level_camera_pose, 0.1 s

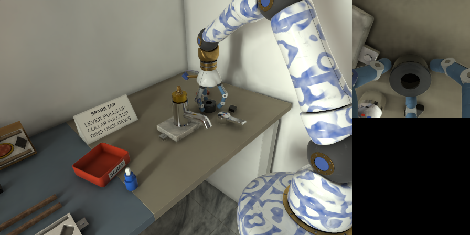R 90 450 795, 0 100 0, 74 0 67, 63, tips 0 -41 146, 33 20 146, -34 20 146. Base. Camera 473, -5 53 84, 100 9 0
R523613449500600500574500567063t500500500i500500500m500500500 B500500500

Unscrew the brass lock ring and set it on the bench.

R523608449500600500574500567068t500499500i503501501m498501500
